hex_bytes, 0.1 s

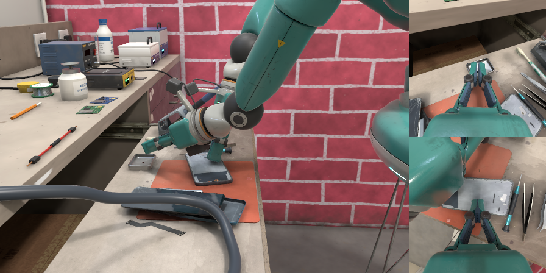R 17 303 754, -30 92 -25, -28 17 95, 0. L -118 278 746, -79 44 42, 47 1 88, 2. Camera 330, 0 33 94, 100 1 0

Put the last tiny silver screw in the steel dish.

800800800800800800FEB7D880786F7F17F0815FA7
